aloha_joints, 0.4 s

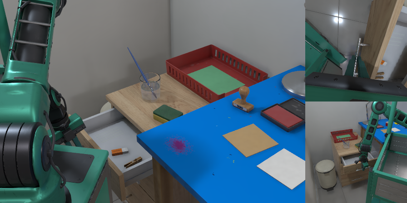R joints -101 60 17 114 32 6 151, 158 430 23, 26 8 -96, 68 69 25, 12. Camera 680 -633 1013, -19 81 -55, 98 20 -4
[-1.762, 1.055, 0.295, 1.995, 0.552, 0.111, 2.642, 0.09]

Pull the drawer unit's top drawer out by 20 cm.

[-1.792, 1.056, 0.315, 2.016, 0.565, 0.112, 2.669, 0.00]
